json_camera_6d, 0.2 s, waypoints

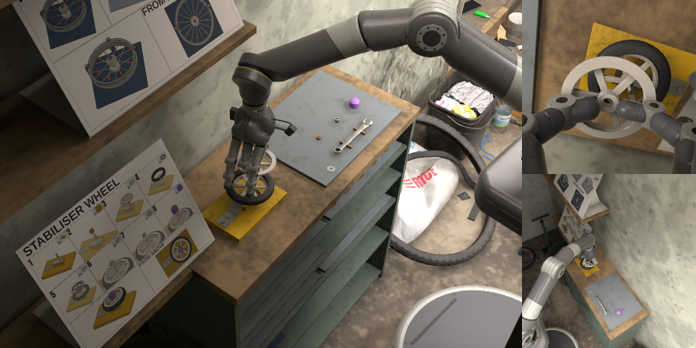R -14 -34 1812, 0 69 73, -42 66 -62, 16, tips 0 -21 158, 30 95 176, 0 18 160, -30 95 176. Camera 1424, 0 -69 -73
{"arm": {"position": [-0.014, -0.034, 1.812], "rotation": [0.906, 0.308, -0.290, -0.423, 0.660, -0.621], "gripper": 0.016, "thumb": [0.000, -0.021, 0.158], "index": [0.030, 0.095, 0.176], "middle": [0.000, 0.018, 0.160], "ring": [-0.030, 0.095, 0.176]}}

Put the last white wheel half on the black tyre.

{"arm": {"position": [-0.026, -0.012, 1.801], "rotation": [0.908, 0.304, -0.287, -0.418, 0.662, -0.622], "gripper": 0.001, "thumb": [0.000, -0.015, 0.155], "index": [0.030, 0.095, 0.176], "middle": [0.000, 0.008, 0.155], "ring": [-0.030, 0.094, 0.176]}}
